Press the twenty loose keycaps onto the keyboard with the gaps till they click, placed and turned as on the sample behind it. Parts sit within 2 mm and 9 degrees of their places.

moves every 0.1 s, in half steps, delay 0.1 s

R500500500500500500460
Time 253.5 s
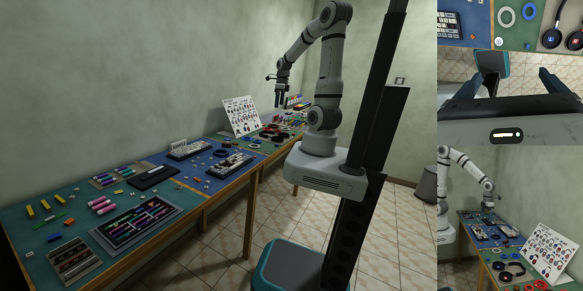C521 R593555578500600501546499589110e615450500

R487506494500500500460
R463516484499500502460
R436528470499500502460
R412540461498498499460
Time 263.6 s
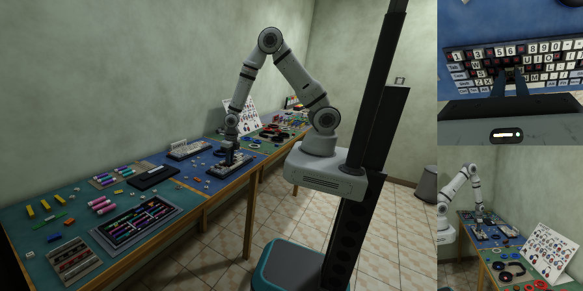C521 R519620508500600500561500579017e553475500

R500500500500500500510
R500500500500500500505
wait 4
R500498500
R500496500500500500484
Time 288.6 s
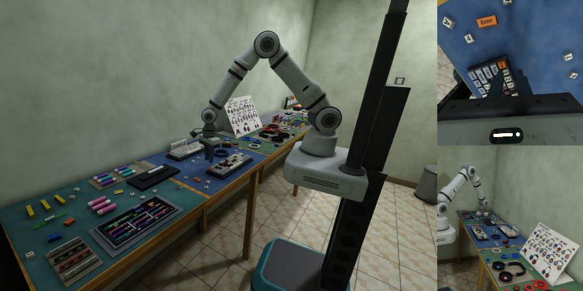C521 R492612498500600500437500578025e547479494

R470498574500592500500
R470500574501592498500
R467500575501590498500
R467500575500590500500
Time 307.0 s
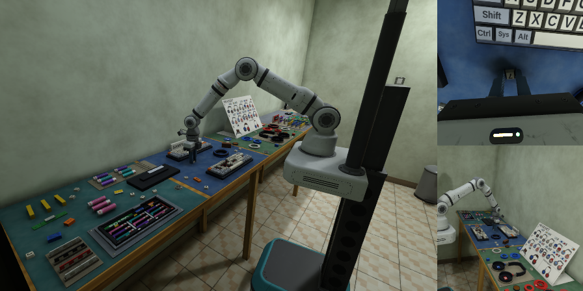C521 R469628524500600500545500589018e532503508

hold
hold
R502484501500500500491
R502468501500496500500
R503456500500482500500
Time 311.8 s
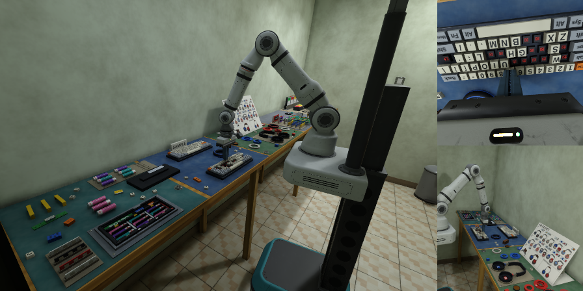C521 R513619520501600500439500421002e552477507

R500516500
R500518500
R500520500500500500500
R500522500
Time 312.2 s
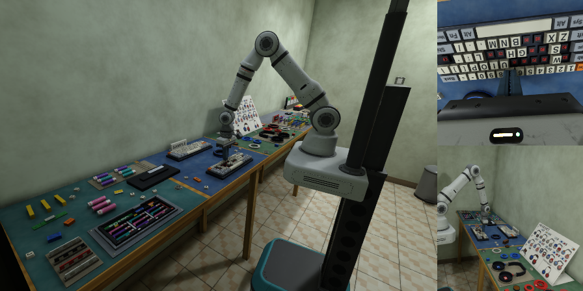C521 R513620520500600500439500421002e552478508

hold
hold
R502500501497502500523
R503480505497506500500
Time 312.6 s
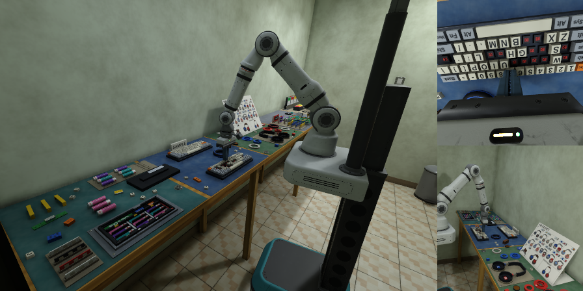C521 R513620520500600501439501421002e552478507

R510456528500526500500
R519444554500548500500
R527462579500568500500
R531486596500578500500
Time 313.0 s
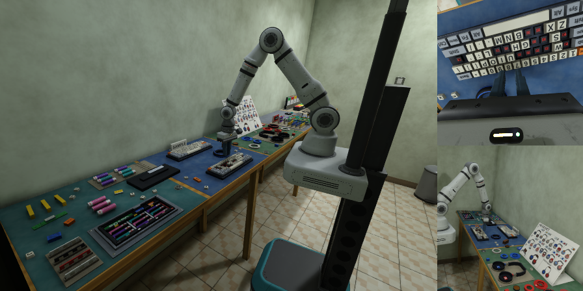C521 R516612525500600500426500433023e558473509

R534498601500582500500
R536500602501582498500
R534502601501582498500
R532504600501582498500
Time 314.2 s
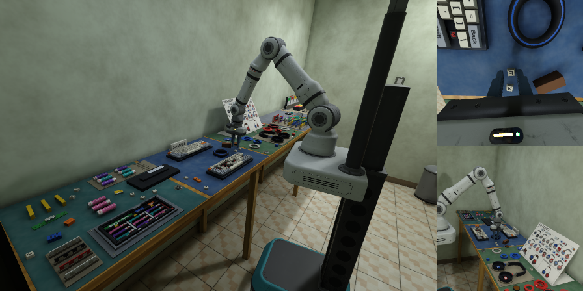C521 R530619566499600500414500551025e565480535

R505518510
R508536518
R507544517
R502536507500502500500
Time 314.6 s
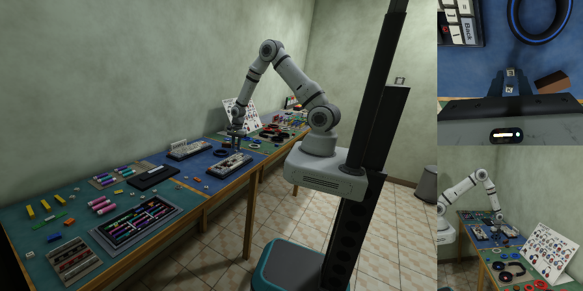C521 R531622568500600500414500551025e564482538

R502524501
R503512500
hold
hold
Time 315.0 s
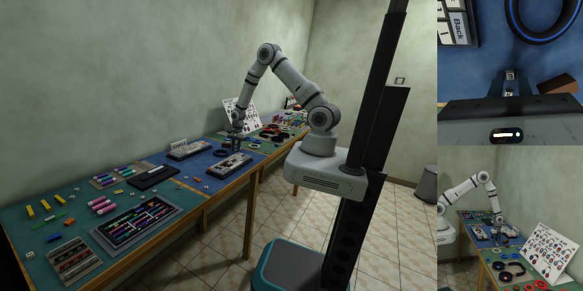C521 R531628569499600500414499551025e562486540

R500504500500500500490
hold
hold
hold
hold
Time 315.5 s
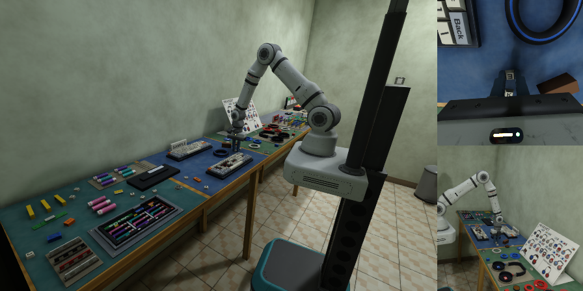C521 R532628569499600500414499551017e562486540

hold
R500480500498498499491
R498454496498494499500
R493424478500478500500
R485416453500462500500
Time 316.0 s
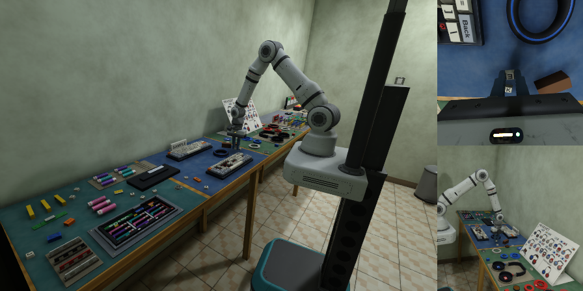C521 R531622568500600500412500548017e564483538

R472438420500446500500
R461472395500436500500
R459494382500430500500
R459500380499430502500
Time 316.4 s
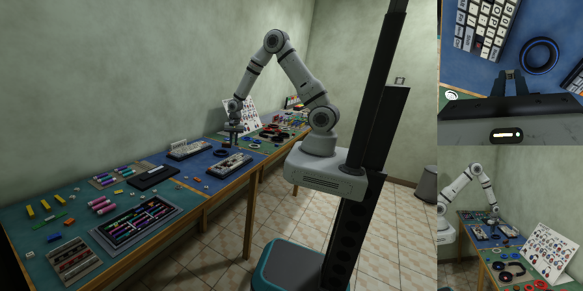C521 R526611554500600501401500515017e566473525

R458500381497430500500
R458500381497430500500
R458500381499430502500
R459502382499430502500
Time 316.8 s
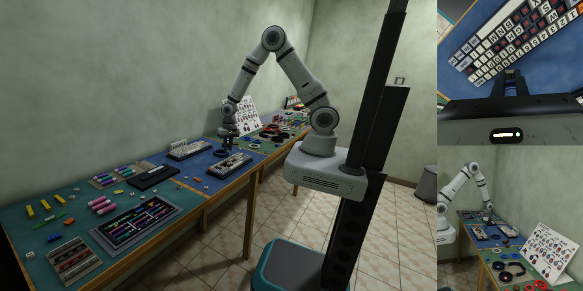C521 R515611525500600500409500458017e560472511

R463516393500436500500
R468532411498446499500
R481542446497464500500
R493540478499482502500
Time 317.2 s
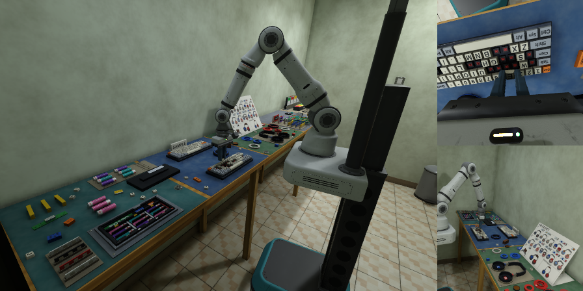C521 R508615505501600501435501424017e553474498

R498526496499494502500
hold
R500500500500500500500
hold
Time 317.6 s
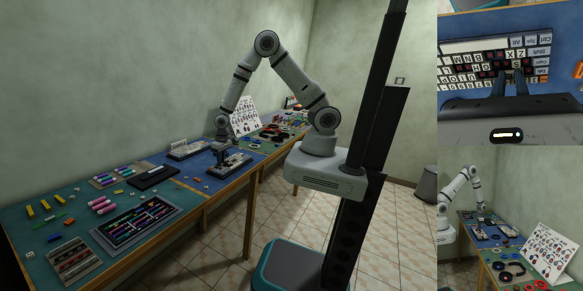C521 R507620503500600500439500421017e549478497

hold
R500500500500500500510
R500500500500500500505
hold
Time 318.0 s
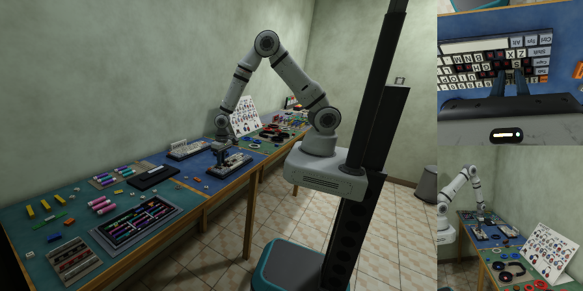C521 R507620503500600500439500421023e549478497

hold
hold
hold
R500496500
R500496500500500500484
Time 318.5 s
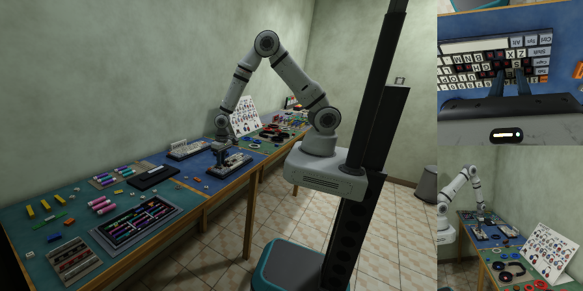C521 R507620503500600500439500421022e549478497

R500496500
hold
hold
R502502501
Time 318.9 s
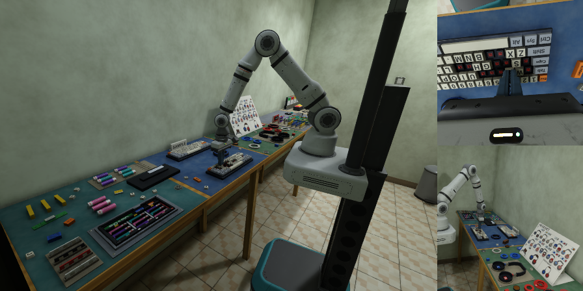C521 R507619503500600500439500421002e549478497

R502508501
R500514500
R500516500
R500518500
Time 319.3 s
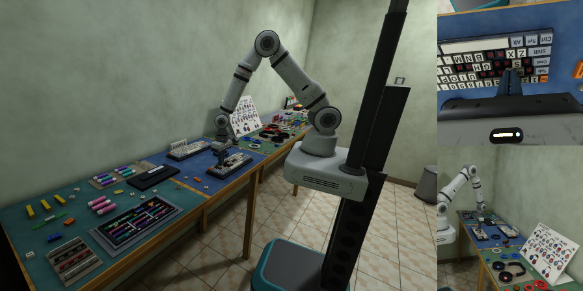C521 R507620503500600500439500421002e549478497

R500522500
hold
R500522500
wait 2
R498506499500502500523
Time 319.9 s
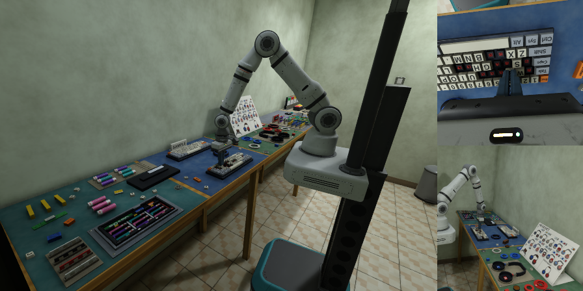C521 R507620503500600500439500421002e549479497

R498490499500506500500
R497478497500516500500
R495468493500530500500
R489468488500550500500
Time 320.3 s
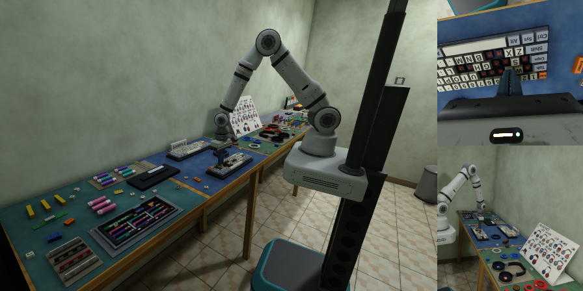C521 R507617503500600500433500426002e550477497

R482472481500566500500
R476480476500580500500
R471484472501588498500
R467492471501592498500
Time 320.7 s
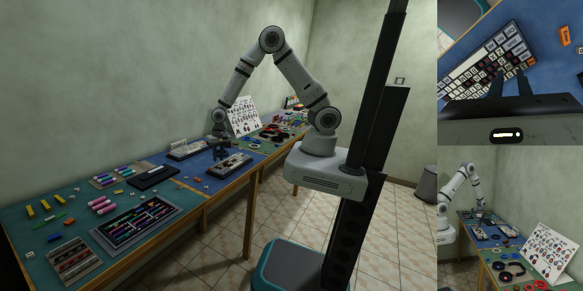C521 R503612500500600500408500460025e553475494

R467496471500594500500
R468500470500594500500
R468500470500592500500
R467500468500592500500
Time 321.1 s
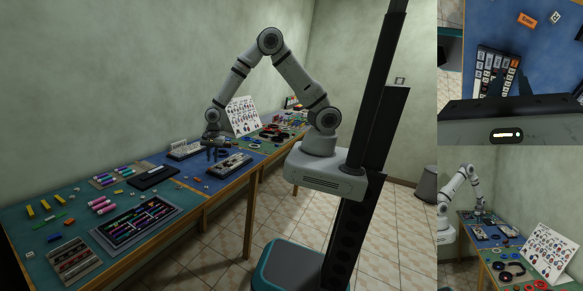C521 R495611493500600500406500535025e550476490

R467500468500592500500
R468500470500594500500
R467500468500594500500
R467502468500592500500
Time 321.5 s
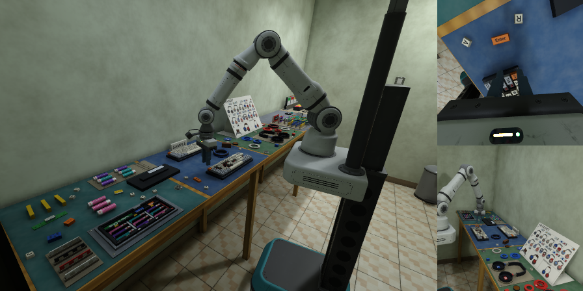C521 R488611486500600500449500586025e547479487

R468504470500592500500
R470506474500592500500
R474510475500592500500
R477516477500588500500
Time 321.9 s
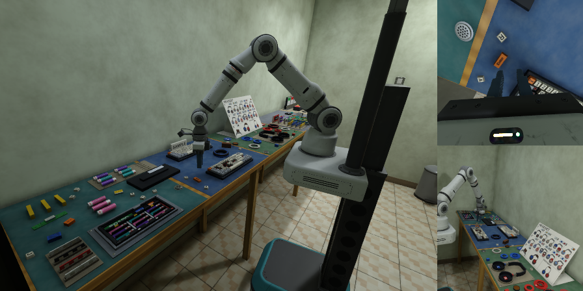C521 R481612480500600500514500599025e544483484

R482518481500582500500
R489520491500566500500
R494520495500550500500
R498522499500530500500
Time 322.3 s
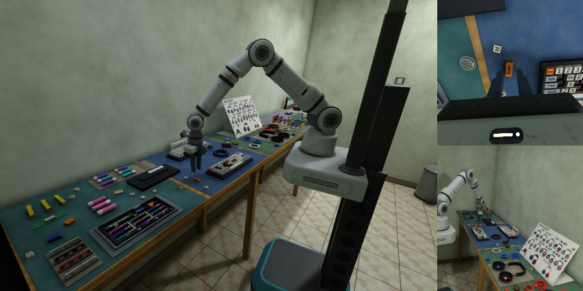C521 R478616477500600500563500578025e540487481

R498518499500514500500
R500510500
hold
R502500501502500501500
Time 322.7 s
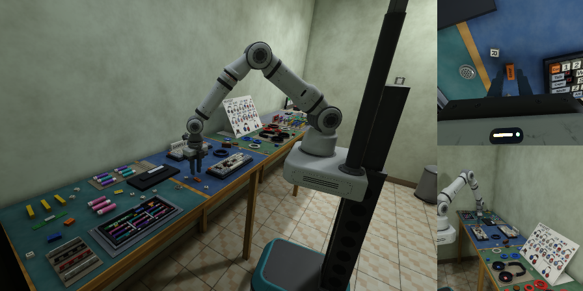C521 R478619477500600500570500571025e538490481

hold
R500500500500500500500
R501502498
R507516492
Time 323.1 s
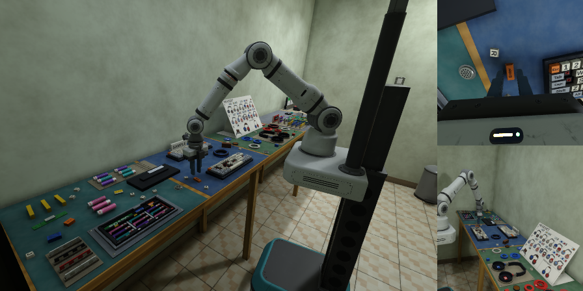C521 R478619477500600500571500571025e538490481

R513532485
R509538487500502500500
R505534494
R501522498
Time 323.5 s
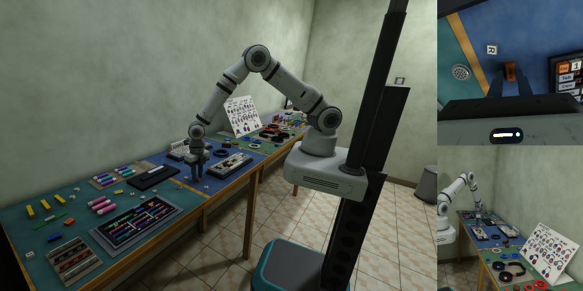C521 R479625475500600500571500570025e537493480

R500510500
R500504500
hold
R502500501500500500490
hold
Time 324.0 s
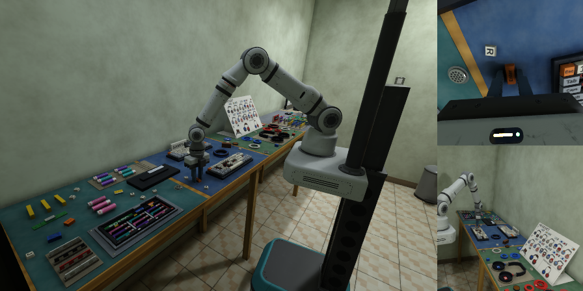C521 R479628475500600500571500570025e535495479

hold
hold
hold
hold
R500476500500500500491
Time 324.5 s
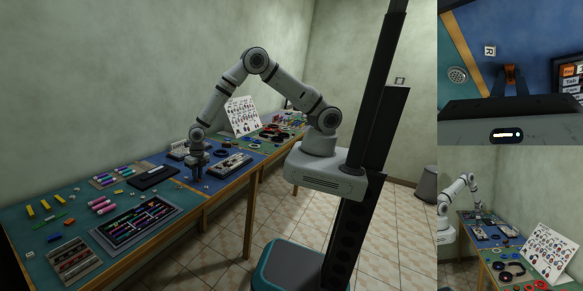C521 R480628475500600500571500570017e535494479

R505448504500504500500
R520424520500516500500
R538418541500530500500
R560442565500544500500
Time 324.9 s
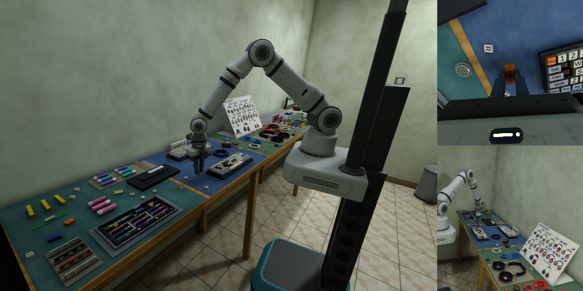C521 R482616477499600500576500564017e540488481

R578474584501554498500
R587496595501558498500
R588500597501560498500
R589500596501562498500
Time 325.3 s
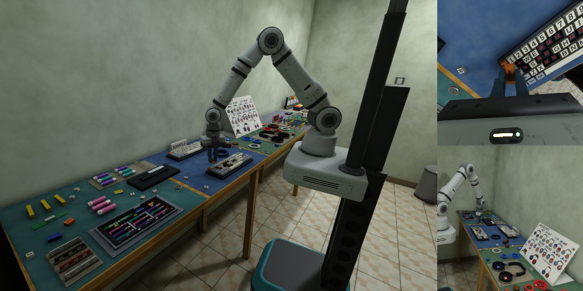C521 R499611495500600500595500530017e551476490

R587500595501562498500
R587500595500560500500
R587500595500560500500
R587500595501560498500
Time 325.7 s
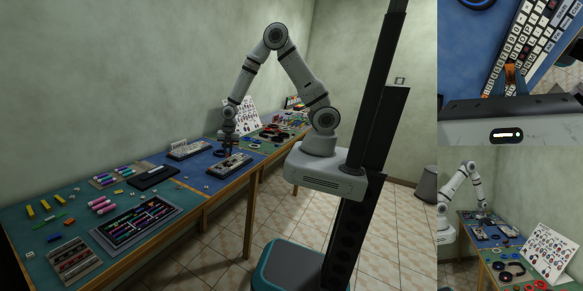C521 R518611515499600499599500486017e559470502

R586502593501560498500
R578514587501552498500
R566530573501544498500
R540542545501528498500
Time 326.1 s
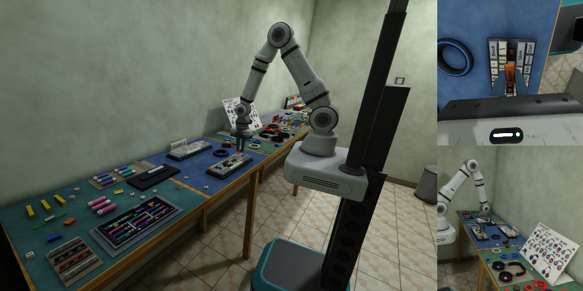C521 R534612532499600499587500451017e567468514

R515542519501514498500
R503526503
R500508500
hold
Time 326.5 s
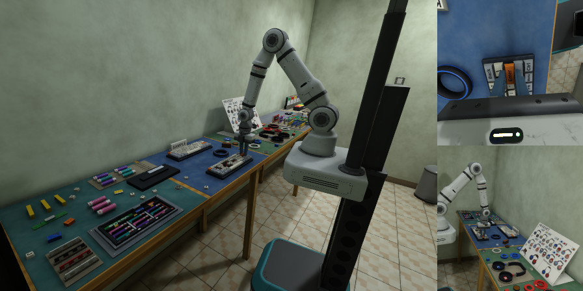C521 R539620537501600500579499439017e564473521

hold
R499500502
R499500502
R499500502
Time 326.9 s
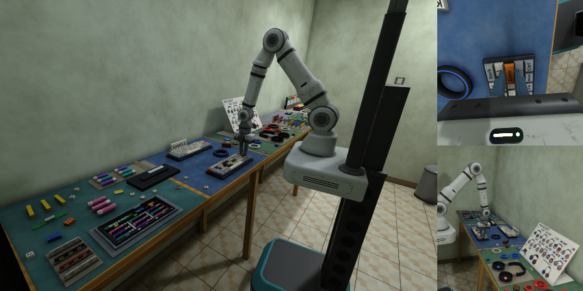C521 R539620538500600500579500439017e564473521

hold
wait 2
R500500500500500500510
R500500500500500500505
hold
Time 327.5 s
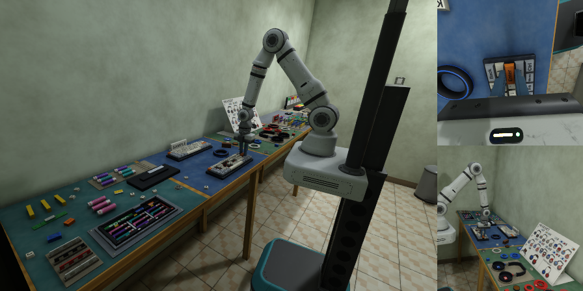C521 R539620538500600500579500439017e564473522

hold
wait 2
R500498500
R500496500502500501485
R500496500
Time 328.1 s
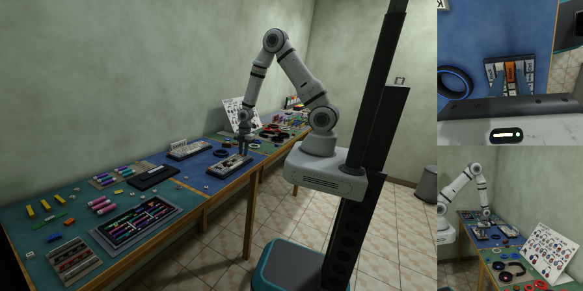C521 R539620538500600500579500439022e564473522

hold
hold
hold
R500506500
R500514500
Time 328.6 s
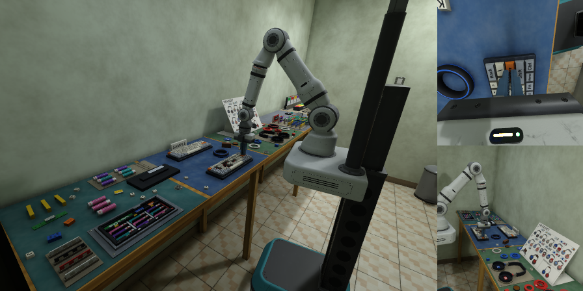C521 R539619538500600501579500439003e564472521

R500514500
R500516500
R500520500498500499500
hold
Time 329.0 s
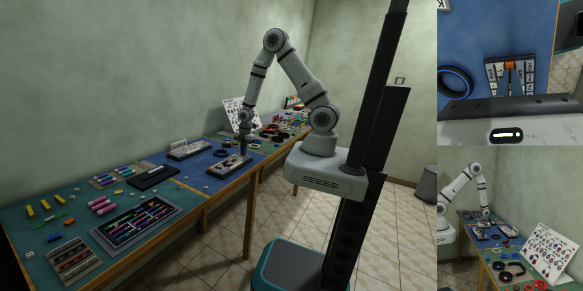C521 R539620538500600501579501439003e564473522

R500520500
hold
hold
R500496497498500499522
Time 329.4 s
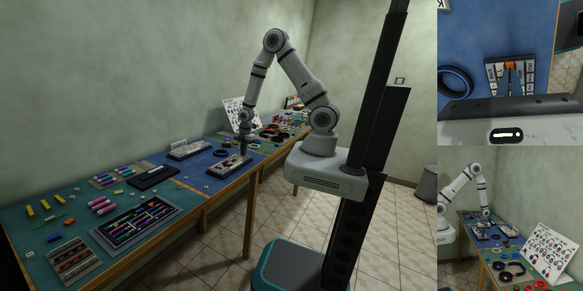C521 R539620538499600501579501439003e564473522

R495472490498498499500
R477452462498494499500
R461450429500488500500
R444470406500482500500
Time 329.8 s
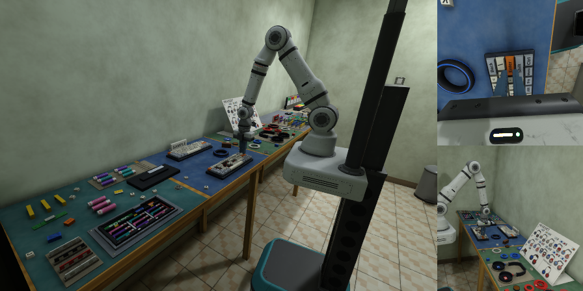C521 R538616536500600500580500440009e567469517

R436490397500478500500
R436500391500476500500
R435500388500476500500
R434500390498476499500
